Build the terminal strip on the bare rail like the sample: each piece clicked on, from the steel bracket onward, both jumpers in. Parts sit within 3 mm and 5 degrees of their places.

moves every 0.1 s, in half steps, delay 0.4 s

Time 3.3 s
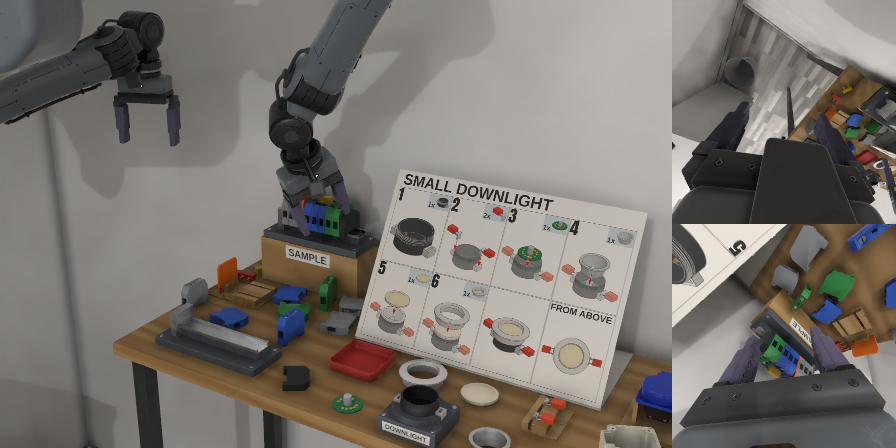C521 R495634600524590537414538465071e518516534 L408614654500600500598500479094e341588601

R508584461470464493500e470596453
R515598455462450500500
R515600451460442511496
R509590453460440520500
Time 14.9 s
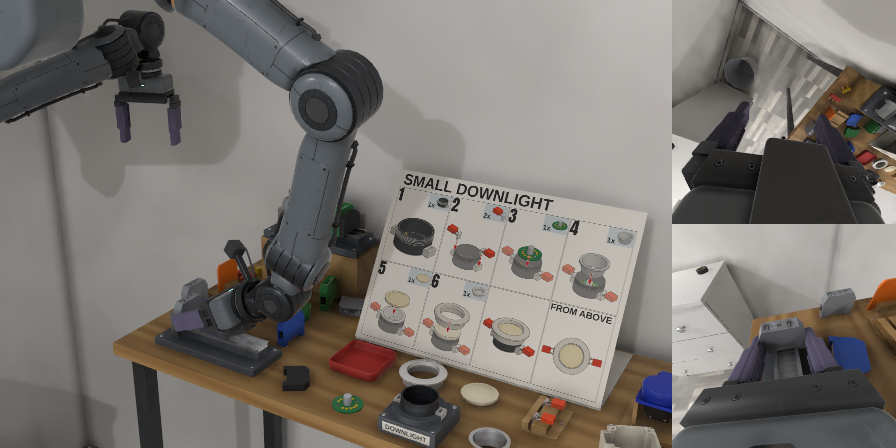C521 R437666570424542549554500584055e499560513 L408614654500600500598500479094e341587601

R500498500499500498500
R500496500500500500500
hold
hold
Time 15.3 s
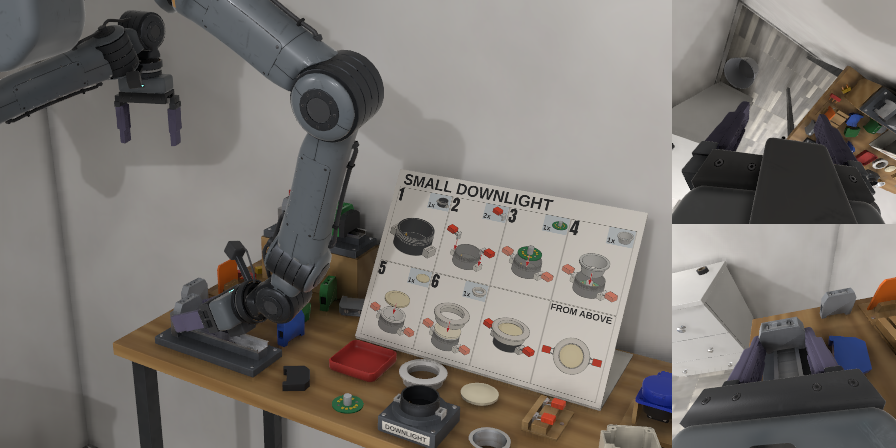C521 R437666569424542549554500584055e499560514 L408614654500600500598500479094e341587601

hold
R500496500501500502515
hold
hold
hold
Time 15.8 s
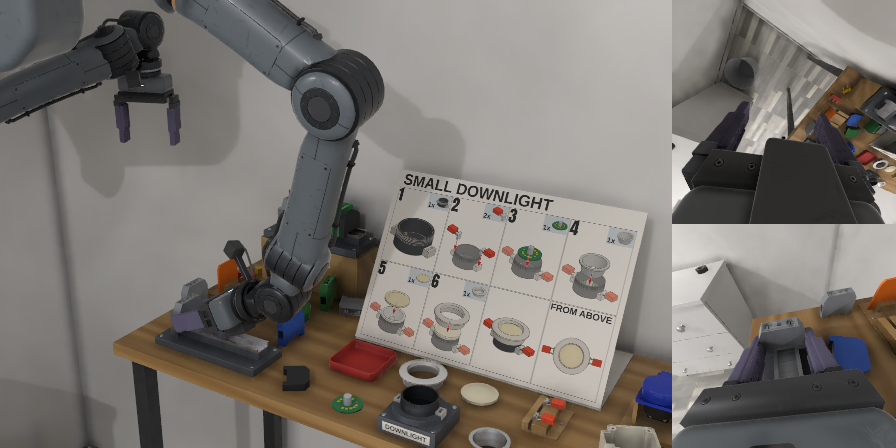C521 R437666569424542549554500584055e499560514 L408614654500600500598500479094e341587601

R502498499
R500486500
R501468502498500501500
R499444509484496503500
R494422519470492506500
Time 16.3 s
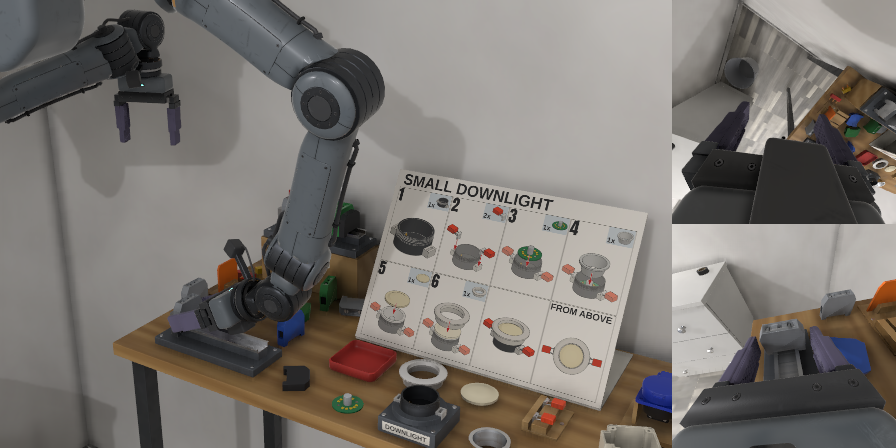C521 R437666570424542549554500584070e500559514 L408614654500600500598500479094e341587601

R494408534460490505500
R490408539453488503500
R487424542449482492500
R489448544447478480500
